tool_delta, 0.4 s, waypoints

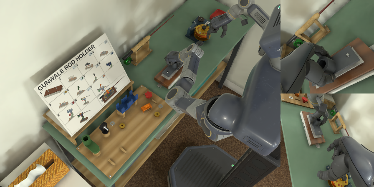R 414 1078 1091, 0 100 0, -100 0 -9, 42, tips 15 8 125, 15 86 126, 6 43 75, -10 40 66, -21 39 60. L 189 1198 983, 1 100 1, 76 1 -65, 42, tips 15 -17 124, 23 -73 125, 7 -74 126, -10 -43 56, -22 -42 50. Base. Camera 1252, 0 83 55, 100 0 0

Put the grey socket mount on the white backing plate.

R500500500500500500499t500500500i500500500m500500500r500500500l500500500 L500501509500500500485t503468491i498517496m499516495r500500500l501501501 B500500500
